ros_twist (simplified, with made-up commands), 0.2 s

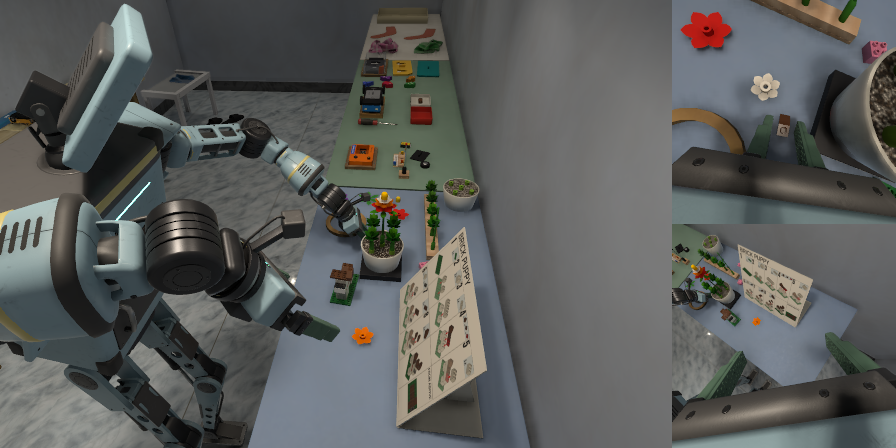R 531 -245 1316, 40 41 -82, 71 -70 0, 110. L 559 485 809, 55 11 -83, 19 -98 0, 31. Base. Camera 645 -604 1753, -14 76 -63, 99 15 -3

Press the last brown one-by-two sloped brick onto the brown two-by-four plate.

right_twist: {linear: {x: 0.000, y: 0.000, z: 0.000}, angular: {x: 0.00, y: 0.00, z: 0.00}}
right_gripper: {position: 0.110}
left_twist: {linear: {x: 0.001, y: 0.000, z: -0.016}, angular: {x: 0.00, y: 0.00, z: 0.00}}
left_gripper: {position: 0.031}
cmd_vel: {linear: {x: 0.000, y: 0.000}, angular: {z: 0.00}}
